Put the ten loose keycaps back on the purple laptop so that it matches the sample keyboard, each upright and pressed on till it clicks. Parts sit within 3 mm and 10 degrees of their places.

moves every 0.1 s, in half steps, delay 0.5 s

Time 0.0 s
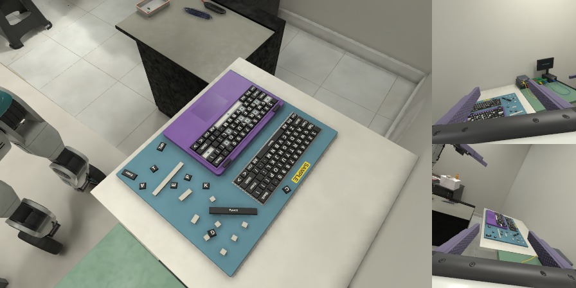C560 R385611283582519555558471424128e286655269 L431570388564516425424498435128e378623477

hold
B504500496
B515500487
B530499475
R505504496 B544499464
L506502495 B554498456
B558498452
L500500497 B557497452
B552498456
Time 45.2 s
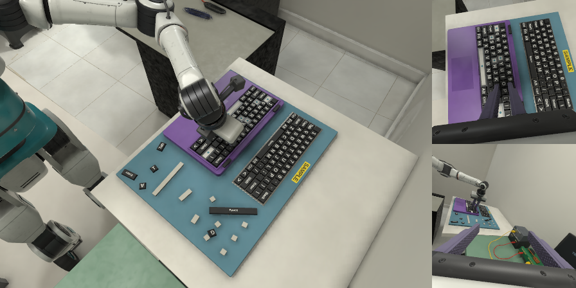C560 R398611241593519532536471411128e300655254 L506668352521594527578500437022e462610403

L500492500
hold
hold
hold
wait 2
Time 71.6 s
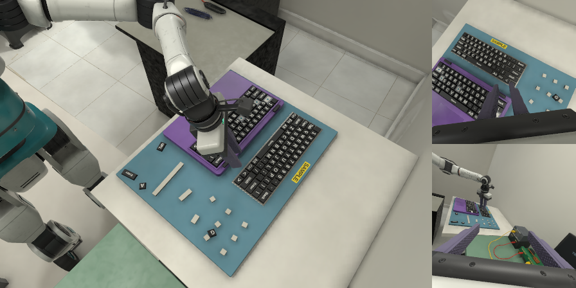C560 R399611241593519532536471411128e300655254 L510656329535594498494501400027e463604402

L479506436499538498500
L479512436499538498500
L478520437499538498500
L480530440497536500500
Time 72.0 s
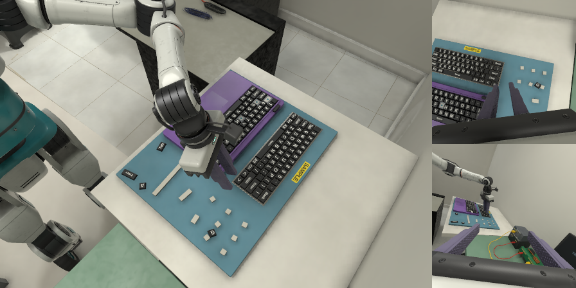C560 R399611241593519532536471411128e300655254 L506656317534594489470500405027e464604396

L482536449497536500500
L486538462499534498500
L491536474500530500500
L495524485500520500500
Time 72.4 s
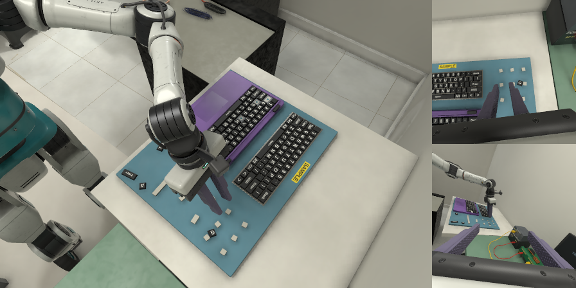C560 R399611241593519532536471411128e300655254 L501658301529593479441500420027e464605388

L498514494
L499506498497502500500
hold
L500498500500500500500
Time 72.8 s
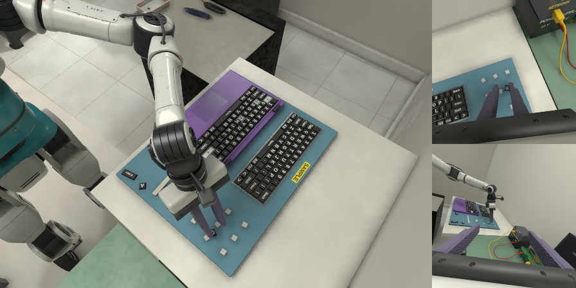C560 R399611241593519532536471411128e300655254 L497666291523593472422500438027e463608383

hold
hold
L500502500500510500500
L500504497500518500500
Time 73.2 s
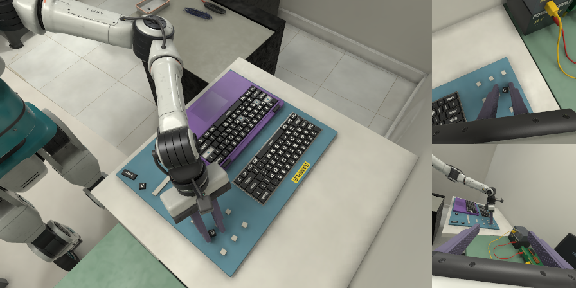C560 R399611241593519532536471411128e300655254 L497669289521593469418500443027e463610382

L500506497500520500500
L497508497500520500500
L499508498500512500500
L500508500500504500500
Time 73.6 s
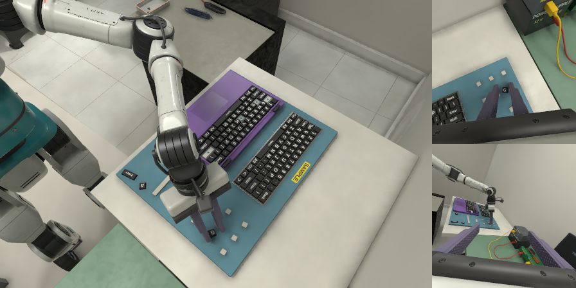C560 R399611241593519532536471411128e300655254 L497669289520593470417500444027e463610382

L500508500
hold
hold
L500500500500500500487
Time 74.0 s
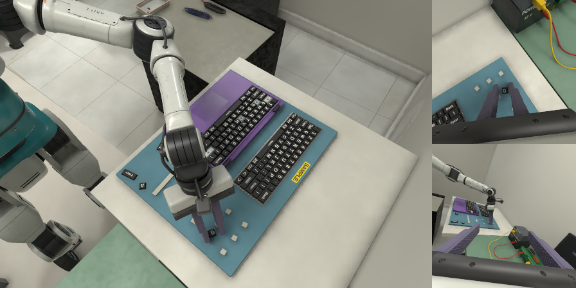C560 R399611241593519532536471411128e300655254 L497670289516593467410500457027e463610382

hold
hold
hold
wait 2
L500492500
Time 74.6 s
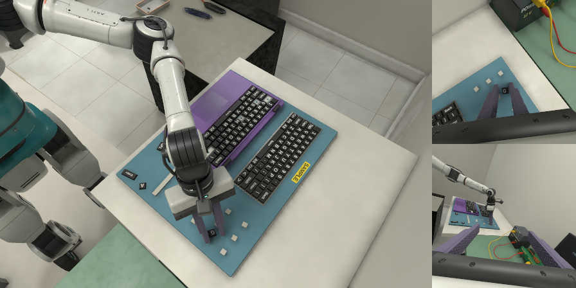C560 R399611241593519532536471411128e300655254 L497671289516593467410500457027e463611382

L500486500
L500486500
L500492500500500500513
L500496500
hold
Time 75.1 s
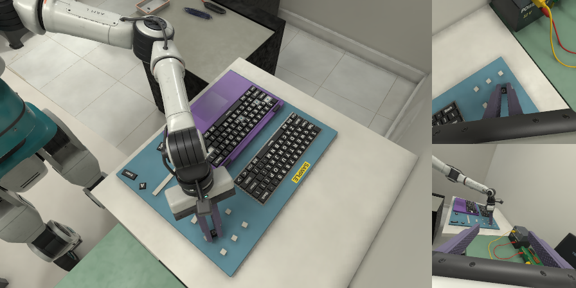C560 R399611241593519532536471411128e300655254 L497671289516593467410500457014e463611382

hold
hold
hold
L500492500500498500500
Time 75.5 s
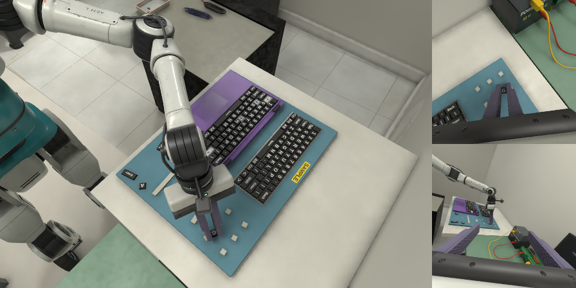C560 R399611241593519532536471411128e300655254 L497669289516593467410500457014e463610382

L500482500500494500500
L502480499500484500500
L501484502500474500500
L501486502500466500500
L503490500500464500500
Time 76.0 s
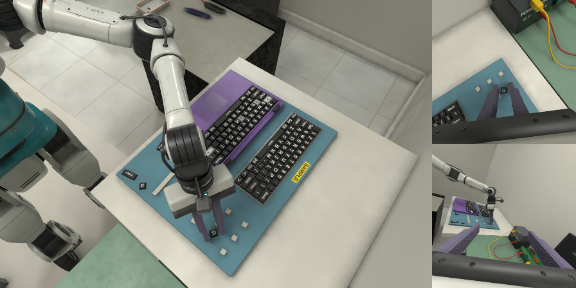C560 R399611241593519532536471411128e300655254 L497669289516593467410500457027e463610382

L503494500500462500500
L503496503500462500500
L501498502500462500500
L501500502500462500500
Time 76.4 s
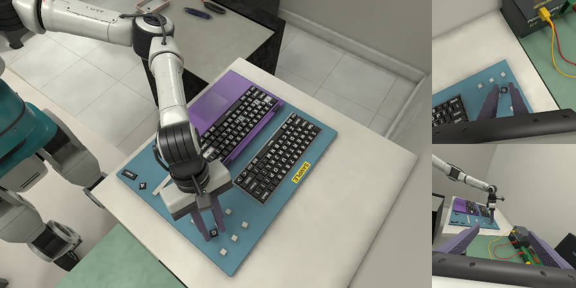C560 R399611241593519532536471411128e300655254 L497665289520593469417500444027e463608382

L503500503500462500500
L503500503500464500500
L503500503502464499500
L500500503502462499500
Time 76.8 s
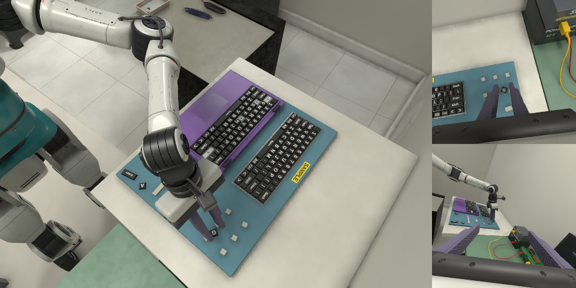C560 R399611241593519532536471411128e300655254 L497663289528593476436500423027e463608379

L500500503500462500500
L500500503500462500500
L498502501500462500500
L500502503500462500500
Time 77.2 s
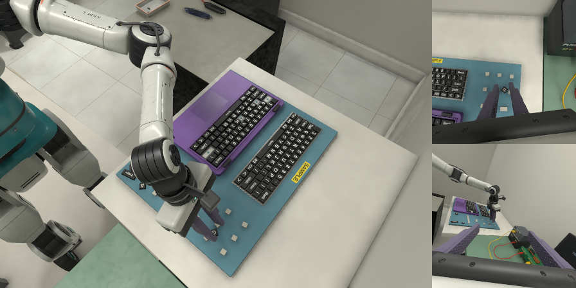C560 R399611241593519532536471411128e300655254 L498663290533593485460499408027e463608374

L500506503500462500500
L500510503500464500500
L500514503500464500500
L498518504500462500500
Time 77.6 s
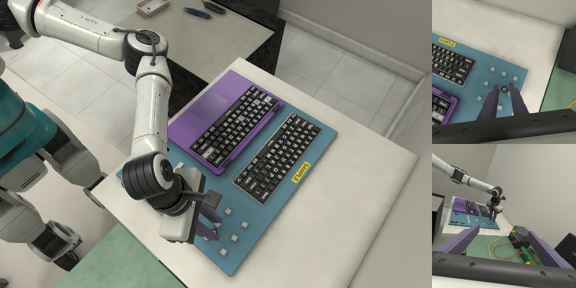C560 R399611241593519532536471411128e300655254 L498663290536593495489500401027e461608368

L497520503500466500500
L498518501502470499500
L500512500502480499500
L500506500500492500500
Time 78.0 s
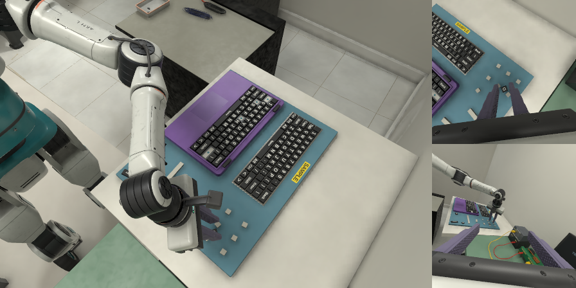C560 R399611241593519532536471411128e300655254 L498665291536593506517500401027e459609361

hold
hold
L501506502500486500500
L501514502500474500500
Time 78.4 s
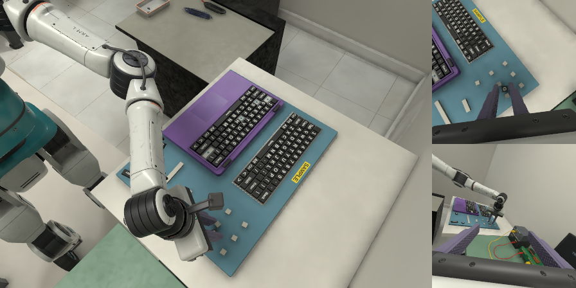C560 R399611241593519532536471411128e300655254 L497669291533593514539500408027e456610354

L500514500500482500500
L500512500
L500508500
L500504500
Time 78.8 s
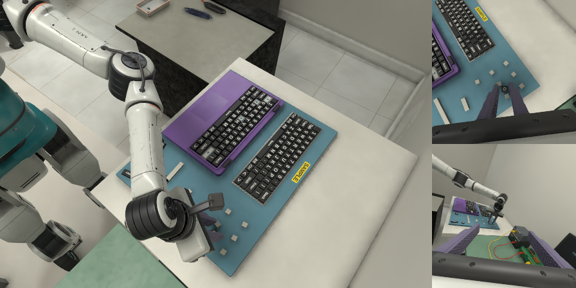C560 R399611241593519532536471411128e300655254 L497670291533593516544500410027e455610353

L500502500
L500502500500500500487
hold
L500500500
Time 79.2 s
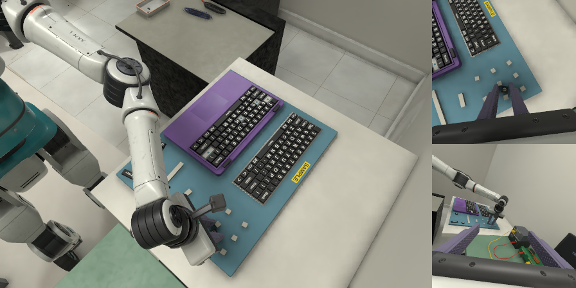C560 R399611241593519532536471411128e300655254 L498673292531593519553500415027e453610350

hold
hold
hold
L500474503500498500500
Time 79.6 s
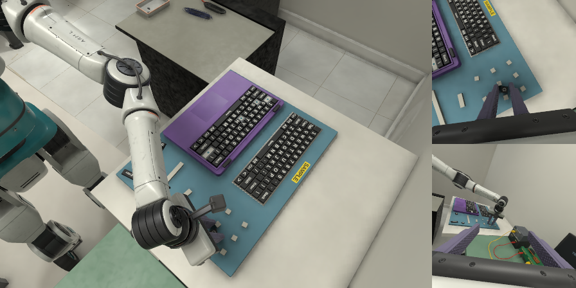C560 R399611241593519532536471411128e300655254 L498673292531593519553500415026e453610350

L501448507
L506438519500496500500
L509444535500494500500
L514456556500492500500
L517470575500490500500e534478566
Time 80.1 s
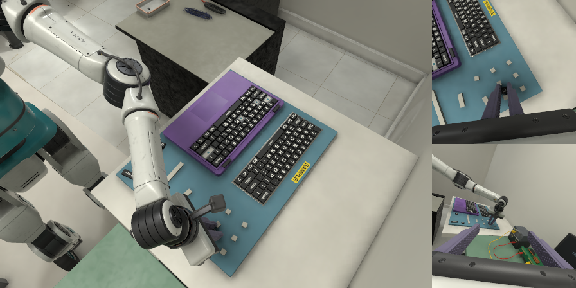C560 R399611241593519532536471411128e300655254 L497673292531593519553500415016e453610350

L521484588501490502500
L523490594501490502500
L523496597501490502500e521486585
L523500597501490502500
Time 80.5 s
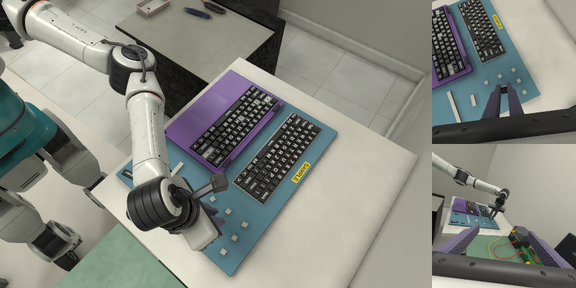C560 R398611241593519532536471411128e300655254 L498661296530593520556499417016e457606354

L523500597501490502500
L521502598501490502500
L523502597500490500500
L523502597500490500500
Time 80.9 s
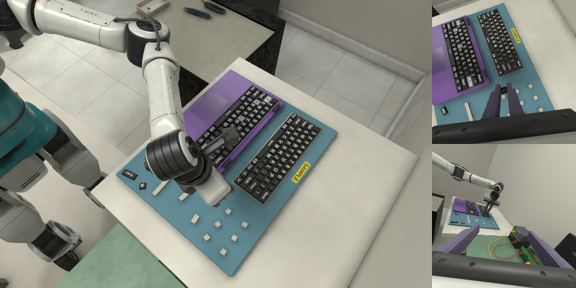C560 R398611241593519532536471411128e300655254 L503656314529593522561499421016e463604371

L523506597501490502500
L523512594501490502500
L522520589501490502500
L518526582500490500500
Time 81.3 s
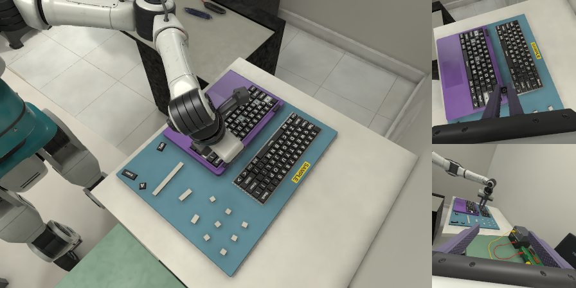C560 R399611241593519532536471411128e300655254 L508656338527593524568500426016e465602390

L514528565502492499500
L511530546502494499500
L507524526500496500500
L502514511
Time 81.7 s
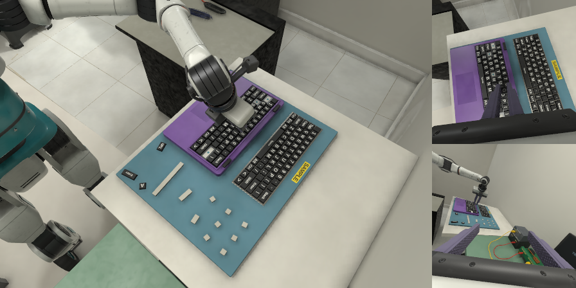C560 R399611241593519532536471411128e300655254 L513658359525593526573500432016e463601406

L501504502500498500500
hold
L500500500
hold
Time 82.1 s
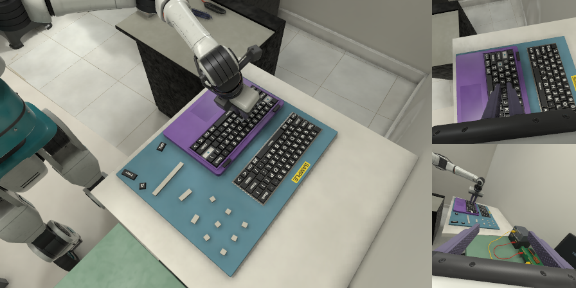C560 R399611241593519532536471411128e300655254 L516665372523593528577500436016e460602415

L500500500500502500500
L502504499500514500500
L500508497500524500500
L499508498500518500500
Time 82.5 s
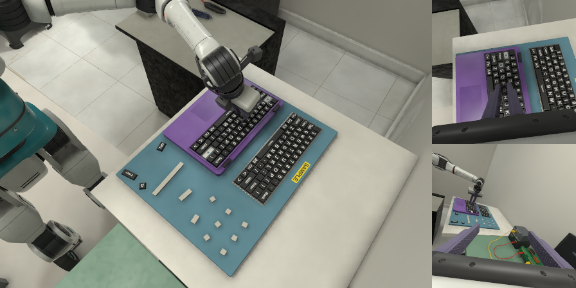C560 R399611241593519532536471411128e300655254 L517666372523593528577500437016e459602416

L500506500
L500504500
L500502500500500500506
hold
hold
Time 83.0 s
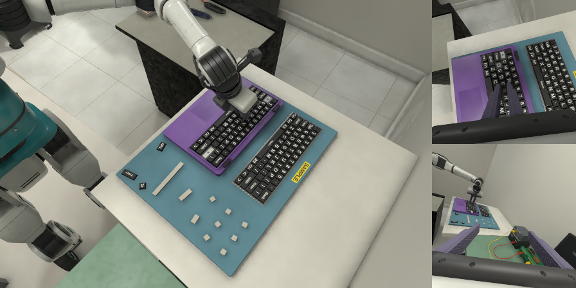C560 R399611241593519532536471411128e300655254 L517667372526593526570500428016e459602418

hold
hold
hold
L501496502
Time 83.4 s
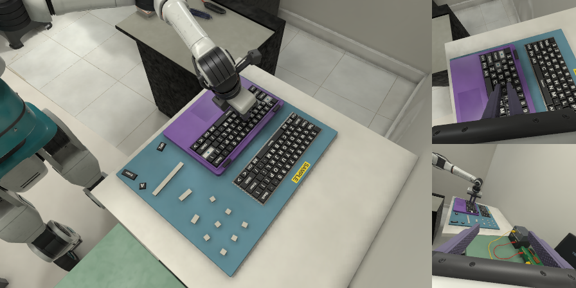C560 R399611241593519532536471411128e300655254 L517667372526593525569500427016e458602418

L501492502500500500478
L501492502
hold
hold
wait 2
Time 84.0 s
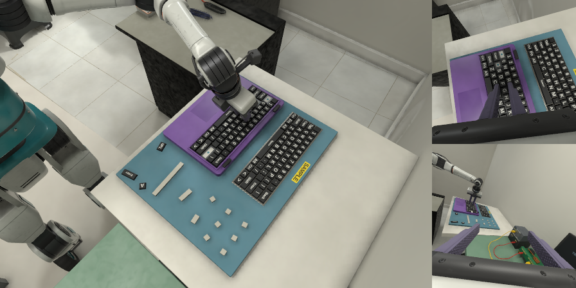C560 R399611241593519532536471411128e300655254 L517667372526593525569500427022e458602418

hold
L501504502
L503508500
L503512500
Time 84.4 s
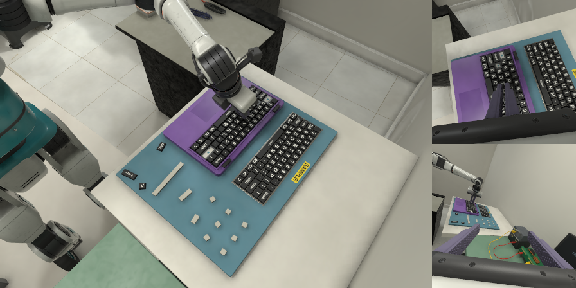C560 R399611241593519532536471411128e300655254 L517666372526593525569500427000e458602418

L500512500
L500514500
L500518500
L500518500
hold
